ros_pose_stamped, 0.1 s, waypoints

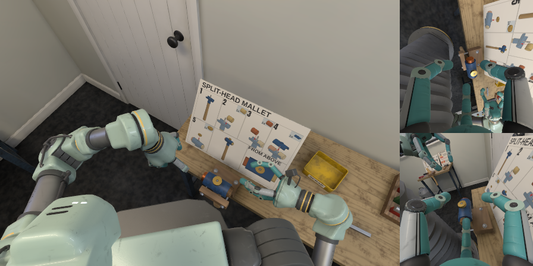R 270 -268 225, 62 76 -21, 42 -55 -72, 67, tips 0 -42 147, 36 20 146, -36 21 146. L 352 -54 276, 7 -23 -97, 91 -37 16, 59, tips 0 38 147, 32 -19 147, -32 -18 147. Base. Camera 41 -122 964, 49 -2 -87, -16 -99 -6
right_pose: {position: {x: 0.2700, y: -0.2679, z: 0.2249}, orientation: {x: -0.778, y: -0.020, z: -0.410, w: 0.475}}
right_gripper: {position: 0.0670}
right_thumb: {thumb_x: 0.0000, thumb_y: -0.0422, thumb_z: 0.1467}
right_index: {index_x: 0.0357, index_y: 0.0205, index_z: 0.1462}
right_middle: {middle_x: -0.0357, middle_y: 0.0206, middle_z: 0.1462}
left_pose: {position: {x: 0.3517, y: -0.0537, z: 0.2759}, orientation: {x: 0.828, y: 0.546, z: -0.034, w: 0.119}}
left_gripper: {position: 0.0593}
left_thumb: {thumb_x: 0.0000, thumb_y: 0.0383, thumb_z: 0.1467}
left_index: {index_x: 0.0324, index_y: -0.0186, index_z: 0.1467}
left_middle: {middle_x: -0.0324, middle_y: -0.0184, middle_z: 0.1469}
base: {forward: 0.0000, left: 0.0000, turn_left: 0.000}

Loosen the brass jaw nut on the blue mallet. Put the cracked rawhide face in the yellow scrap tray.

right_pose: {position: {x: 0.2492, y: -0.2604, z: 0.1641}, orientation: {x: -0.765, y: 0.009, z: -0.410, w: 0.497}}
right_gripper: {position: 0.0691}
right_thumb: {thumb_x: 0.0000, thumb_y: -0.0429, thumb_z: 0.1468}
right_index: {index_x: 0.0373, index_y: 0.0212, index_z: 0.1463}
right_middle: {middle_x: -0.0373, middle_y: 0.0213, middle_z: 0.1463}
left_pose: {position: {x: 0.3250, y: -0.1187, z: 0.2314}, orientation: {x: 0.977, y: 0.208, z: 0.002, w: 0.055}}
left_gripper: {position: 0.0601}
left_thumb: {thumb_x: 0.0000, thumb_y: 0.0382, thumb_z: 0.1467}
left_index: {index_x: 0.0330, index_y: -0.0187, index_z: 0.1470}
left_middle: {middle_x: -0.0330, middle_y: -0.0187, middle_z: 0.1470}
base: {forward: 0.0000, left: -0.0002, turn_left: 0.001}
